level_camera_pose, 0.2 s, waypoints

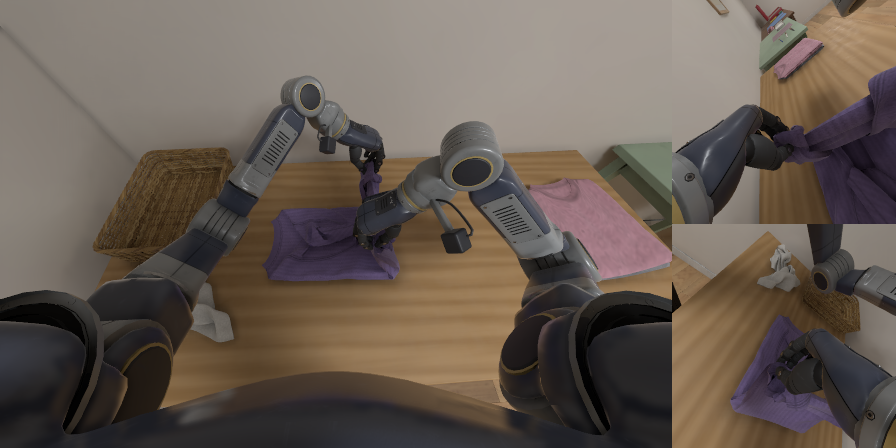R 87 419 214, 14 99 1, -99 14 2, 0, tips 17 46 121, 21 61 126, 4 59 125, -13 54 122, -27 55 109. L 80 420 426, 14 99 1, -98 14 -15, 1, tips 19 -44 122, 24 -61 126, 4 -59 125, -12 -53 122, -27 -55 109. Base. Head 0 58. Camera 1442, 0 85 53, 100 0 0
R522605303514599501401514502000t500500500i500500500m500500500r500500500l500500500 L520605357514599501402514485001t500500500i500500500m500500500r500500500l500500500 B500500500 E500500

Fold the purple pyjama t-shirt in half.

Rt503525486i499480492m501491496 L520605356514599501402514485000t501472485i496522491m500511495 B497546500
